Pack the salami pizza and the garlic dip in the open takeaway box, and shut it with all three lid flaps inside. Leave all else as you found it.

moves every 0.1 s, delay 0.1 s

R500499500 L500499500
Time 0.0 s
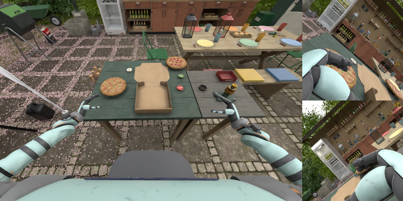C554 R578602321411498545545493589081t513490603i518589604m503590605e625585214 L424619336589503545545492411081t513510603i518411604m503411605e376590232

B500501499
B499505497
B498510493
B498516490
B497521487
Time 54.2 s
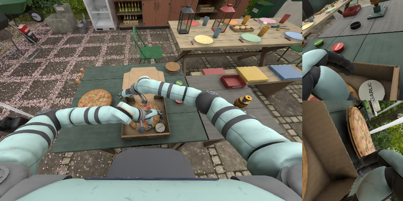C556 R462633344484593533402487488050t512513604i518586605m503563605e556583303 L506622299534591476434505425062t513498605i518424606m504423605e404591286

R498499481t501503500m500495500 L442488488519514497500
R497499486t501498500m500495500 L437492494518511497500
R497499492m500495500 L437495504515507496500
R498499495m500495500 L437497512512503496500
R498500497m500495500 L437497518511500497500
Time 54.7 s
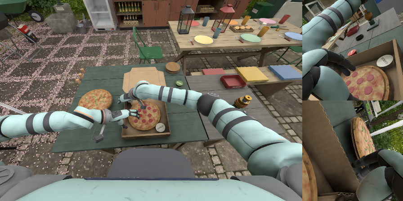C556 R461633337484593533402487488046t512513604i518586605m503556605e559586303 L474617298538593499423531444062t513498605i518424606m503423606e375568266

R498500498t501499500m500495500 L438496520510498497500
R498499498m500495500 L440496523510497496500e498449488
R498498498m500495500 L446497527509496495500e500474491
R498498498m500495500 L461500534506495495500
Rm500495500 L480501550504492495500
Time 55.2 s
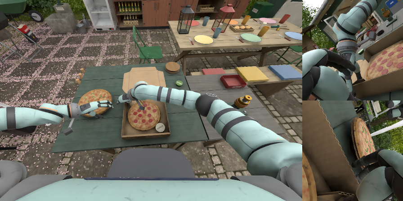C556 R459634336484593533402487488044t513511604i518586605m503548605e557586302 L441615313545588518429547448062t513498605i518424606m503423606e369539254

Rm500495500 L494503561502489494500
Rt500502500i500499500m500500499 L500503565502488493500
Rt500509499i499495501m500499498 L502503565502487493500
Rt501516498i499491502m500498498 L503503565502487493500
Rt501521496i499490502m501496498 L506507563502489493500
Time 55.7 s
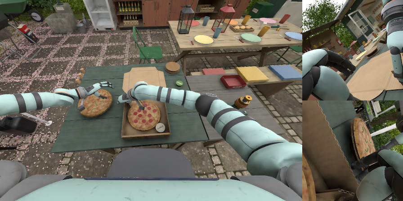C556 R459634336484593533402487488036t513514604i517581607m503544604e557586302 L438617347550581531447557437062t513498605i518424606m503423606e373550268

L512514559501491495500
Rt501513497i500494500m500494499 L519521552501494497500
Rt500506499i500497499 L523528542
Rt500506499i500498499m500492498 L521527529
Rt501509497i500498499m501491496 L513521514
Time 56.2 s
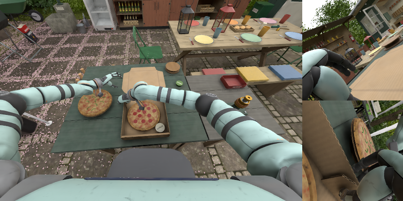C556 R459633336484593533402487488017t513526603i517569608m503542605e557586302 L445628376553576537457562434062t513498605i518424606m503423606e389566288

R501499498t501510497 L506513503
Rt501513496i500495499m502489496
Rm503488495 L503500498500499500500
Rt502519495i500491498
Rt502520494i500493498
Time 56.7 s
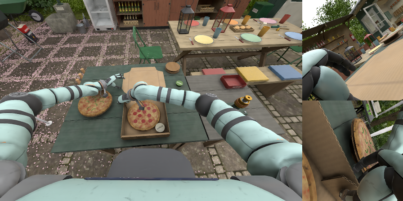C556 R459633336484593533402487488013t512526603i517563606m502541606e557586302 L447633378552576538458562433062t513498605i518424606m503423606e395572291

hold
Rm503487493 Lt500499500m500502500
R501496499 L500499499t500494500i500505500m500505500
R501492499 L499500498t500491500i500508500
R502488499500501501500 L499500497t500497500m500505500
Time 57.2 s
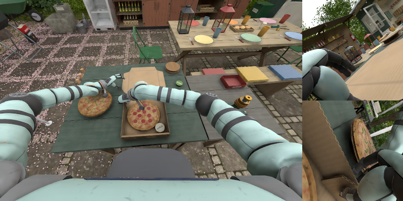C556 R459632336484593533402488488010t512528604i517558604m502542607e557585302 L447634378552576538458561433054t513494605i518428606m503427606e395572291

R503485499t502517494m502485491 L500500496t500497500i500502500m500505500
R504485499 L502500496m500501500
R503487499 L505500497t500492499i500503499m500502499e504499503
R502491499 L512499498t500498500i500502500m500501500
L518498499t500495499i500504499m500504499
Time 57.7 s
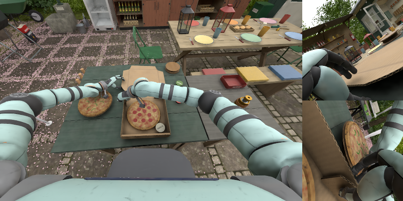C556 R460627336484593533402487488010t514527604i517558604m504542607e559583304 L448635377552576538458562433044t513488605i518432605m503431605e395572291

R501500499 L519497499502503501500t500502500i500499500m500501500
R501503498 L517494498504506501500i500499500
R501506498 L512491496507510502500
R501509498 L508488494509513503500t500501500
R501511498 L506487494510515503500
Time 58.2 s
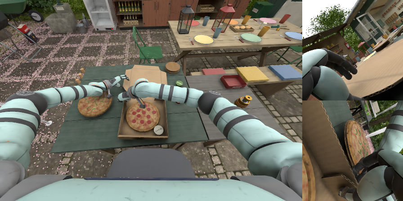C556 R460629336483593533402487488009t514528604i517558604m504541607e559584303 L456632376555575538450565444045t513490604i518432605m503432605e398572293

R501511499 L505486494511516503500
R501508499 L505482495513516505500t500498500
R501504499 L504477497516515507500
L503471497519514508500t500495500
R500501498m501485491 L503467496520514508500t501494500
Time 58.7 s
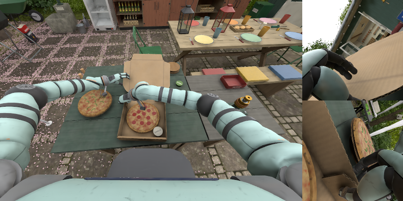C556 R460633336484593533402487488009t514528604i517558604m504541606e558586302 L458623374559570540431569479049t512493604i518432605m503432605e400568297

L503465494521514509500t501493500
L503464492521514510500t501493500
L503463488520513512500t501493500
L503464483518513513500t501494500
L503465478518514514500e489464493
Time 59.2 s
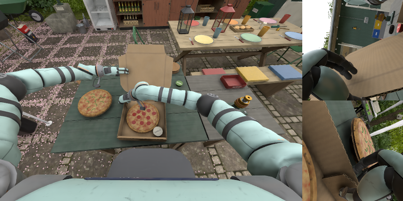C556 R460633336484593533402487488009t513528604i517558604m503541606e558586302 L459605370557564552419553524044t513489604i518432605m503432605e395555296

L503467475518514515500
R501501499 L503472471517512515500t500496500
L503477466517511514500
Rt501516494m502484490 L503484462518508511500t499497500
L503492463518504507500t499498500
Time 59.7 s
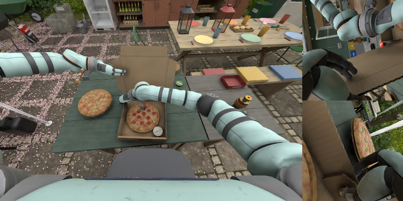C556 R460634336484593533402487488009t513528604i517558604m503541606e558586302 L460590353552558563418512556043t514487605i518432605m503432605e384535284

L503496480509502504500
L502499501498501502500t498499500
L502501518490501500500
L501502527486500499500
L500502526486499499500t499499500
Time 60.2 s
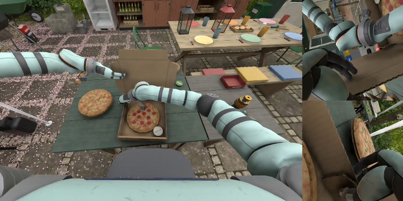C556 R460634336484593533402487488009t513527604i517558604m503540606e558586302 L460590355552561560420512558043t512488605i518432605m503432605e386534287

L500501520488499500500t499500500
L500500511493500500500
L500499504t500501500
hold
L501498499500499500500
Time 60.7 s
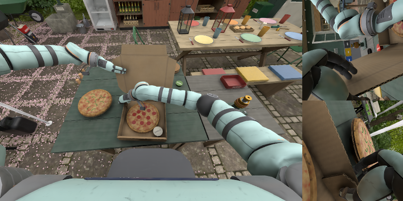C556 R460634336484593533402487488009t513527604i517558604m503540606e558586302 L459591361553567552420519557044t512489605i518432605m503432605e391535292

Lt501500500
Lt501500500
L502499499501502500500t501500500
L503499498502505500500
L504499498502506500500t501500500
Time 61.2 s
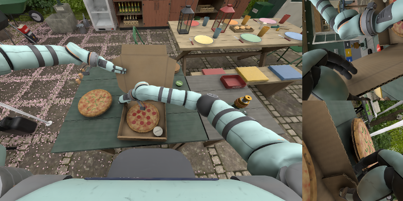C556 R460634336484593533402487488009t513527604i517558604m503540606e558586302 L460591360554567552421518558045t512490605i518432605m503432605e391535292

L505499497502506501500
hold
L503498499500501500500
Lt500498500
hold
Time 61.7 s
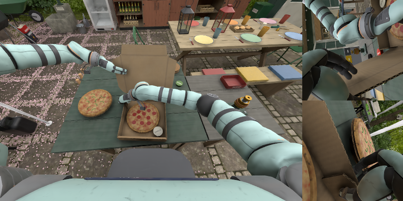C556 R460634336484593533402487488009t513527604i517558604m503540606e558586302 L461591360557566549425517564046t514491604i518432605m503432605e393536294

R501498499 Lt499497500
hold
Lt499497500
Lt499497500
R501498498
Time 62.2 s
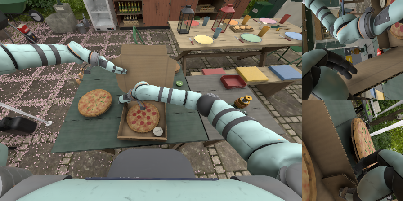C556 R460633336484593533402487488010t513527604i517558604m503540606e558586302 L461591360557566549425517564045t513490604i518432605m503432605e393536294

hold
R501498499
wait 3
R501498498
hold
R501498499
hold
R501499499t500511497m502488493
R501501499t500503499m500496498
R501502499t500499500i500501500m500501500
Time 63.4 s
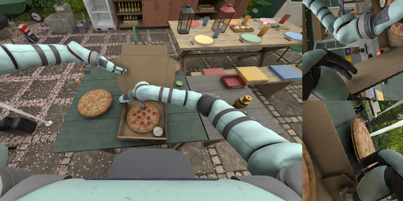C556 R460633336484593533402487488010t513527604i517558604m503540606e558586302 L461591360557566549425517564044t512489604i518432605m503432605e393536294

R501502500t500499500i500502500m500502500 Lt500499500
Rt500499500i500503500m500502500
Rt500498500i500503500m500502500
Rt500494500i500507501m501508500
Rt500487500i500512501m501515500
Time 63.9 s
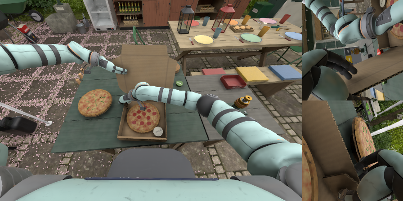C556 R460634336484593533402487488018t513523604i517562605m503545606e558587302 L461591360557566549425517564044t512489604i518432605m503432605e393536293

Rt500482499i501515500m501521499 Lt501500500
Rt500483499i501510500m500515499
Rt500491499i501503500m500512499
Rt500501500i500498500
Ri500496500
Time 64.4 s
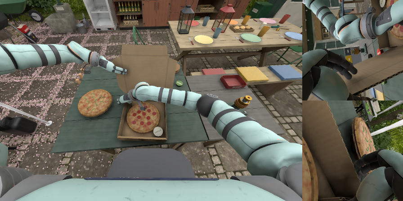C556 R460634336484593533402487489054t513504604i518575605m503566605e558587302 L461591360557566549425517564045t513489604i518432605m503432605e393536293

Rt500505501i500496500
Rt500504501i500496500 Lt500499500
Ri500496500
Rt500503500 Lt499499500
R502498498
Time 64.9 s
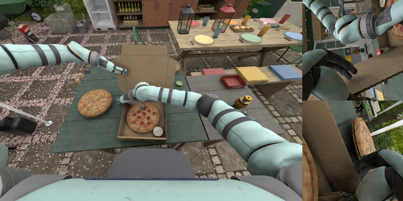C556 R460634336484593533402487489047t513509605i518569605m503568605e558587302 L461591360557566549425517564045t513489604i518432605m503432605e393536294

R503497498
R503494499
R503489499t500499500
R503479498
R504468498500501500500
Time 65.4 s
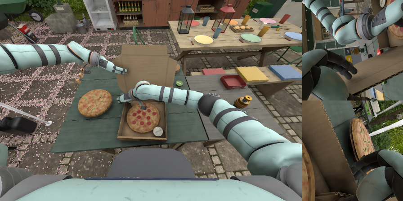C556 R461631336484593533402487489045t513510604i518568605m503568605e560586302 L461591360557566549425517564045t512489604i518432605m503432605e393536293

R509461497499506502500
R516458495498513505500
R523454492496521508500t500501500
R528451490495527510500 L502498498
R531450490495529511500e521509491 Lt500500501
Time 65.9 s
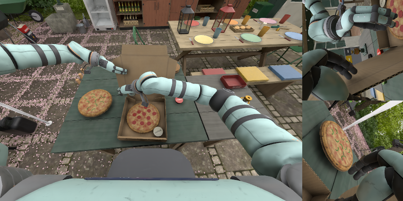C556 R469609333484593533403478514046t512510605i518568605m503568605e569581304 L461591360557566549425517564044t512489604i518432605m503432605e393536293

R530451492496530512500e514508493
R528453501498530512500e506503497
R525455512500530511500
R523457521502531511500 Lt501499499
R522459526503531511500
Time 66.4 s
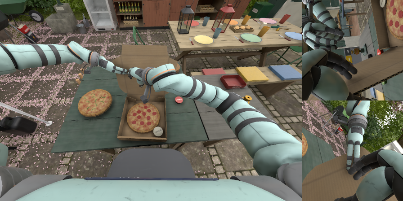C556 R484583336483591539434460563045t513510605i518568605m503568605e575583302 L461591360557566549425517564045t512490605i518432605m503432605e393536294

R521459528504530511500
R520460530505530510500 Lt500499500
R520466535505529508500
R519474540505527505500e483487508
R517486539506522502500e491485507
